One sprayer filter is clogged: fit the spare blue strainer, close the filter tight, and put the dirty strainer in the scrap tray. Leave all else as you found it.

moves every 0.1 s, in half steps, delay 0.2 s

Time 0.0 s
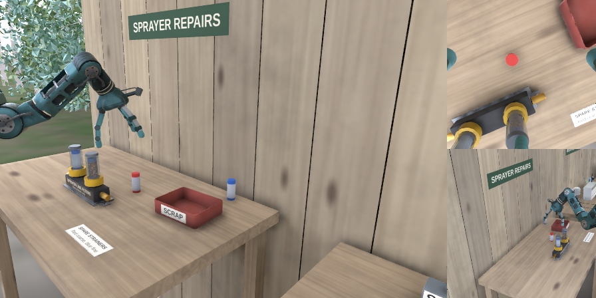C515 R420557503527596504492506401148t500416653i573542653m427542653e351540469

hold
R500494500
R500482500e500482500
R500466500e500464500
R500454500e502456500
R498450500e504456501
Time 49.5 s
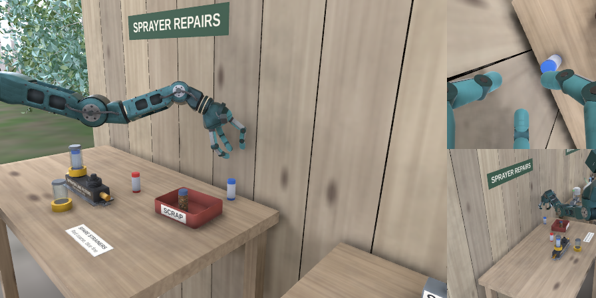C515 R509568498545589504413543523050t500467652i529517652m471517652e403539491

R498544500e500546500
R498540500e500544500
R500532500e500540500
R500524500e502530500
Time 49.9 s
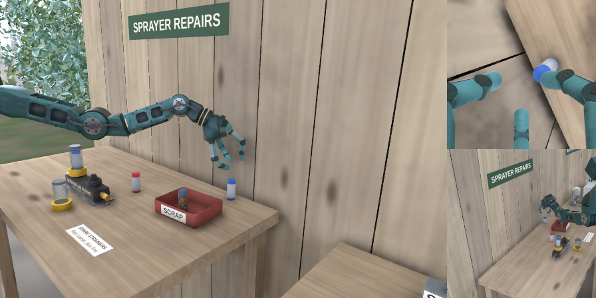C515 R509577497545589504413543523050t500467652i529517652m471517652e403549491

R500516500e500518500
hold
hold
R498528500
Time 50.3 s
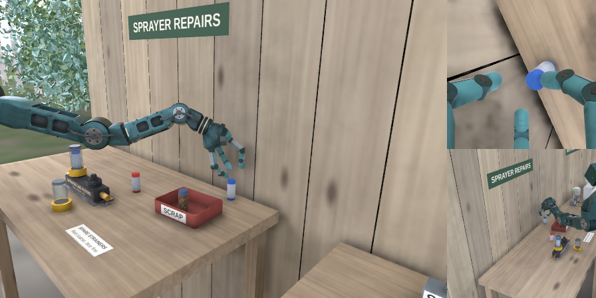C515 R509582497545589504413543523050t500467652i529517652m471517652e403553491

R498554498
R500560498
R500550498
R500530500
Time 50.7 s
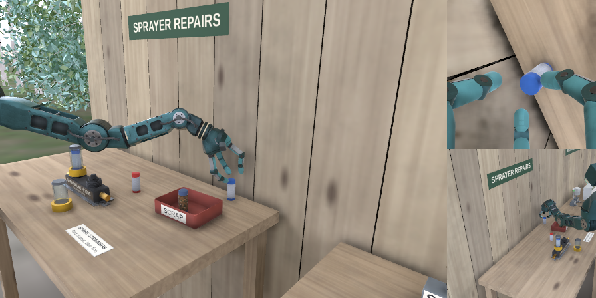C515 R508589497545589504413543523050t500467652i529517652m471517652e402556491

hold
hold
R498500500
hold
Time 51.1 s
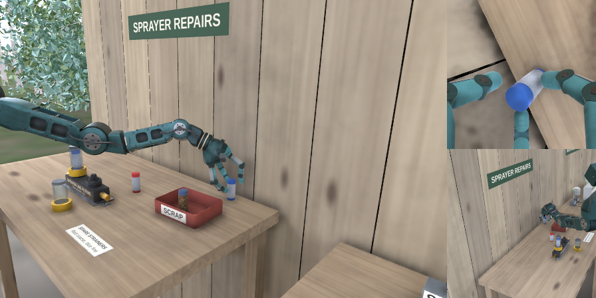C515 R509594497545589504413543523050t500467652i529517652m471517652e402557491

hold
Rt500502500i498499500m502499500
Rt500507500i493496500m507496500
Rt500511500i490494500m510494500
Rt500511500i490494500m510494500
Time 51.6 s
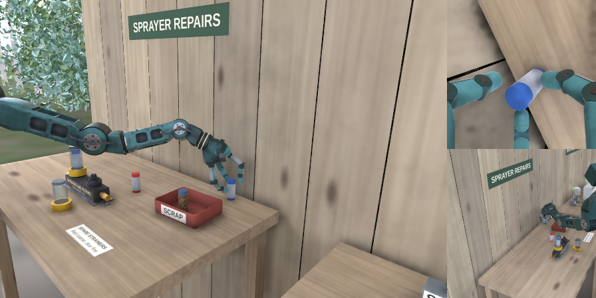C515 R508594497545589504413543523048t500468652i528516652m472516652e401557491

Rt500511500i489494500m510494500
Rt500501500i497498499m502499499
Rt500504498i493496496m507496496
Rt500508496i488493493m512493493
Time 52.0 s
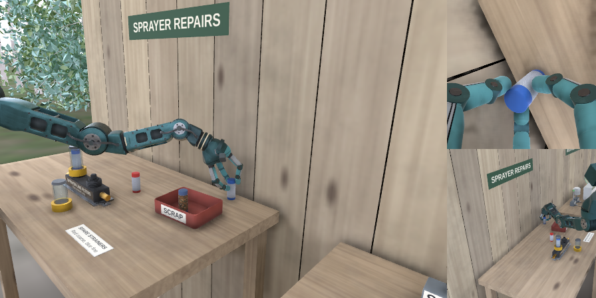C515 R508594497545589504413543523026t500479653i519511654m481511653e402557491

R500498500t500509495i487493492m513493493
R500488500t500508496i488493493
R500480500
R500484500t500506498
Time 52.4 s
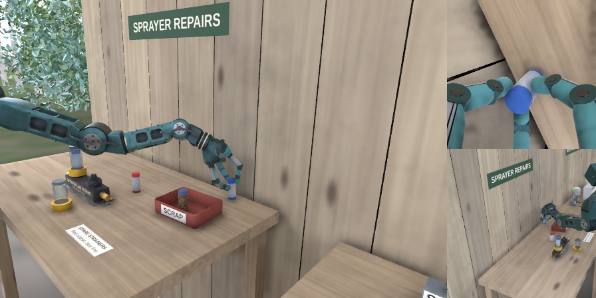C515 R508594497545589504413543523023t500481651i517510652m482510652e402557491

hold
hold
hold
R500494500
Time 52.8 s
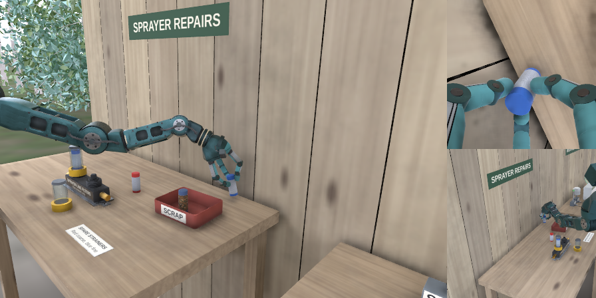C515 R508591497545589504413543523023t500481651i517510651m482510651e402556491

R498488500e500490500
R500480500e498480500
R500472500e500472500
R500464500e500468500
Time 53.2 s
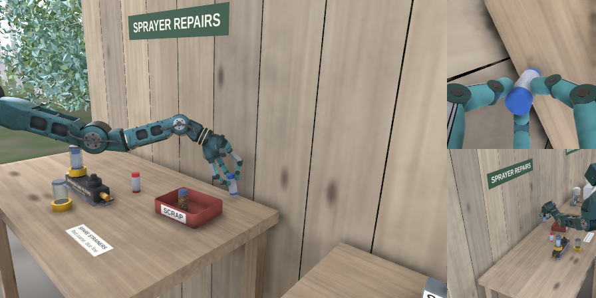C515 R508590497545589504413543523023t500481651i517510651m482510651e402554491

R500456500e500464500
R498456500e500464500
R498458500e500462500
R500464500e500462500
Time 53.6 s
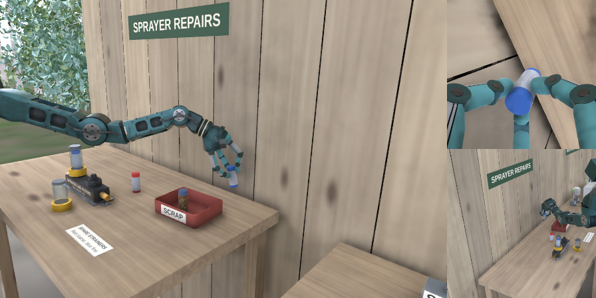C515 R508581497546589504413543523023t500481651i517510651m482510651e402546491

R500468500i488494494m513493494e500464500
R500464500i488494494m513493494e500464500
R500464500i488494494m513494494e500464500
R500464500i488494494m513494494e500464500
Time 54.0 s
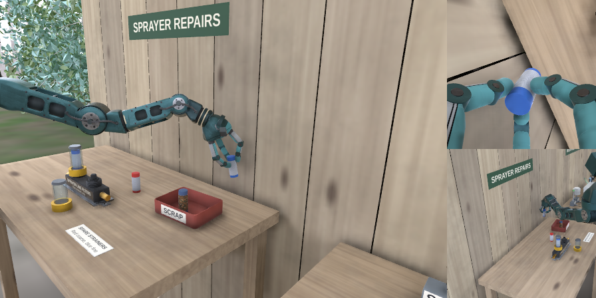C515 R508573497545589504413543523023t500481651i517510651m482510651e402538491

R498464500i487495494m513494494e498464500
R500458500i487495494m513494494e500460500
R500462500i487495494m513494494e500462500
R500464500i487495494m513494494e500464500
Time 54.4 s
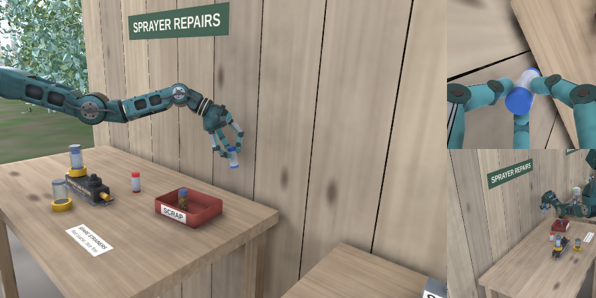C515 R508565497545589504413543523023t500481651i517510651m482510651e402530491

R498464500i487495494m513494494e500464500
R500462500i487495494m513494494e498462500
R500462500i487495494m513494494e500462500
R500462500i487495494m513494494e500464500
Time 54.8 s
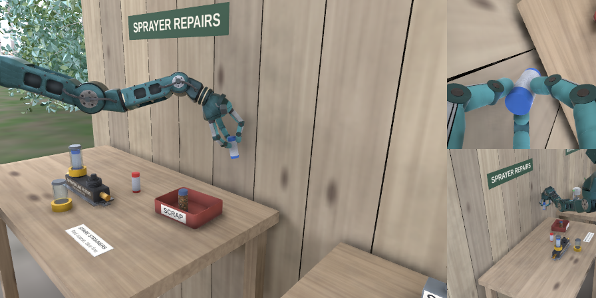C515 R508556497545589504413543523023t500481651i517510651m482510651e402522491

R500464500i487495494m513494494e500466500
R500468500i487495494m513494494e498466500
R500464500i487495494m513494494e498464500
R498464500i487495494m513494494e498464500
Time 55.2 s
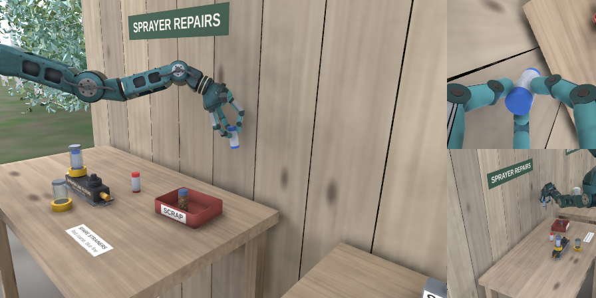C515 R508548497545589504413543523023t500481651i517510651m482510651e402514491

R498462500i487495494m513494494e498462500
R500460500i487496494m513494494e500458500
R500458500i487496494m513494494e500460500
R500458500i487496494m513494494e500462500
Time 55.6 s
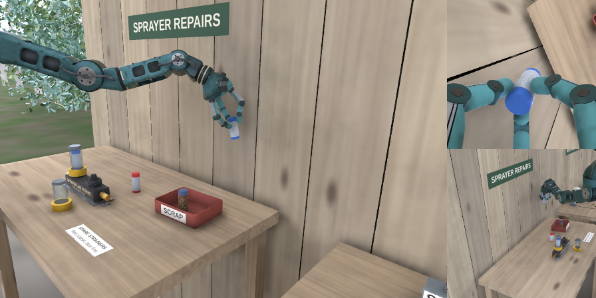C515 R508540497545589504413543523023t500481651i517510651m482510651e402505491

R500464500i487496494m513494494e500464500
R500464500i487496494m513494494e500464500
R500466500i487496494m513494494e500464500
R500464500i487496494m513494493e500464500
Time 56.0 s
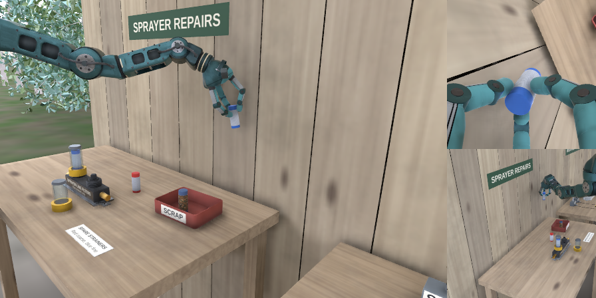C515 R508532497545589504413543523023t500481651i517510651m482510651e402497491

R498464500i487496494m513494493e498466500
R498462500i487496494m513494494e498462500
R500462502i487496494m513495494e500458500
R500466500i487496494m513495494e500462500
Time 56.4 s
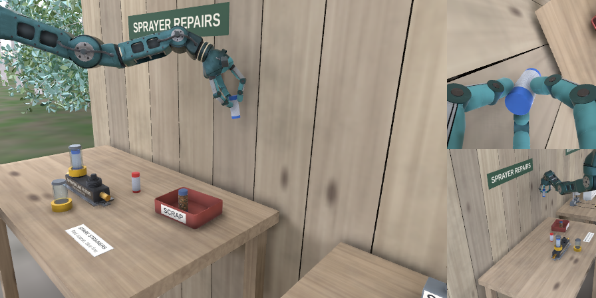C515 R508524497545589504413543523023t500481651i517510651m482510651e402489491

R500474500i487496494m513495494e498468500
R500482500i487496494m513495494e498478500
R500490500i487496494m513495494e498488500
Ri487496494m513495494
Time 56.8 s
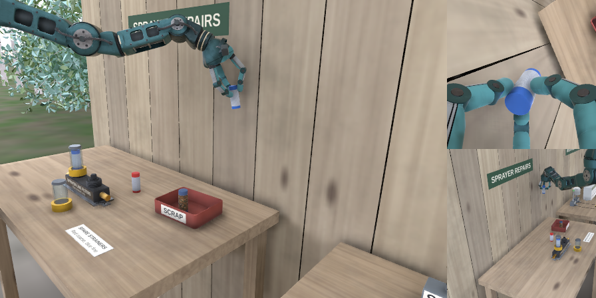C515 R508517497545589504413543523023t500481651i517510651m482510651e402482491

Ri487496494m513495494
Ri487496494m514495494
Ri487496494m514495494
Ri487496494m514495494
Ri487497494m514495494 B497500500
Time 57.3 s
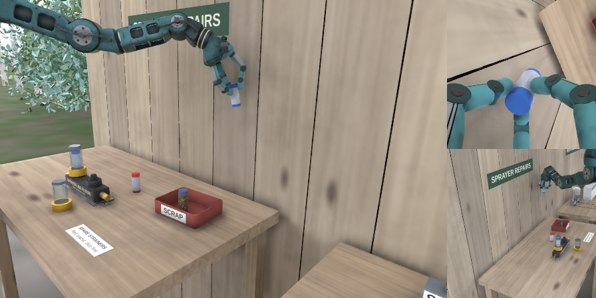C515 R508517497545589504413543523023t500481651i517510651m482510651e402482491

Rt500506497i487497494m514495494 B487500500
Ri486497494m514495494 B473500500
Ri486497494m514495494 B459500500
R490492487i486497495m514495494 B449500500
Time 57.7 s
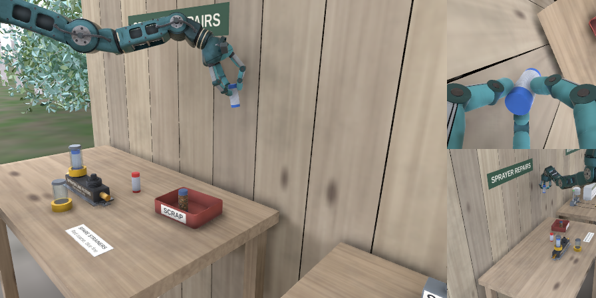C515 R506517494545589504413543523023t500481651i517510651m482510651e399482486

Ri486497495m514495494 B443500500
Ri486497494m514495494 B440500501
Ri486497494m514495494 B440500501
Rt500505498i486497494m514495494 B445500500
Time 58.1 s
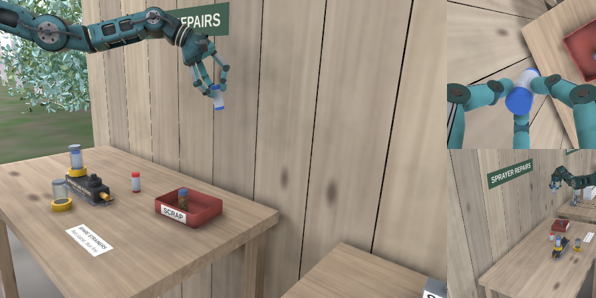C515 R491516472546589504413543523023t500481651i517510652m482510651e385482466

Ri486497494m514495494 B453500500
Ri486497494m514495494 B464500500
Ri486497494m514495494 B477500500
Ri486497494m514495494 B491500500
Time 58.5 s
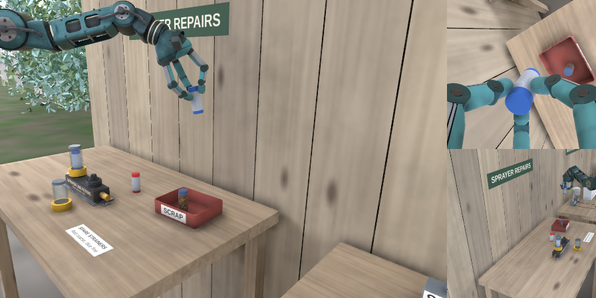C515 R479516454546589505413543523023t500481651i517510652m482510651e373482449

Ri486497494m514495494
Ri486497494m514495494
Ri486497494m514495494
Ri486497494m514495494
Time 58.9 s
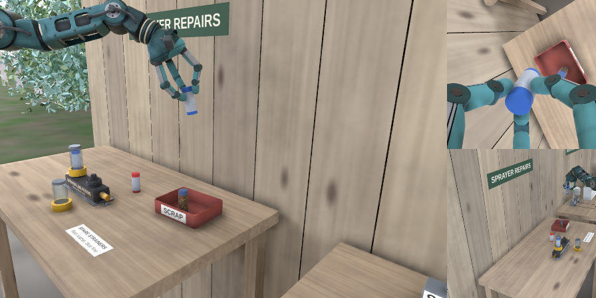C515 R479517454545589504413543523023t500481651i517510652m482510651e372482447

Ri486497494m514495494
Ri486497494m515495494
Ri486497494m515495494
Ri486497494m515495494
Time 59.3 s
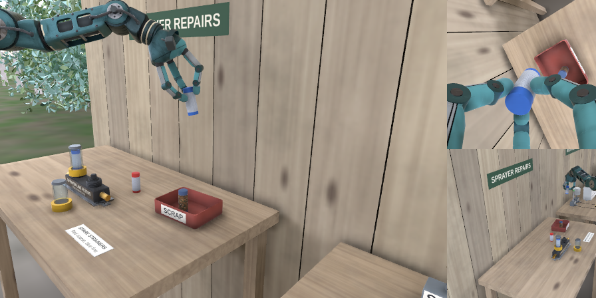C515 R478516453546589504413543523023t500481651i517510652m482510651e372482447

Ri486497494m515495493
R498498502i485497494m515495493
R481486505500498500500i485497494m515495493
R460478514500496502500i485497493m514495493
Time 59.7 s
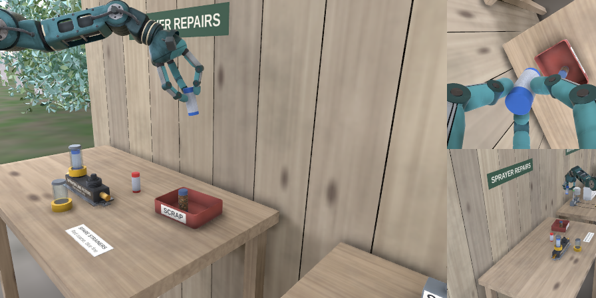C515 R479517454545589504413543523023t500481651i517510652m482510651e372482447

R434492530499494504500i485497493m514495493
R417512543499492504500i485497494m514495494
R410528546497492507500i486497494m514495494
R409534544497490507500i486497494m514495494
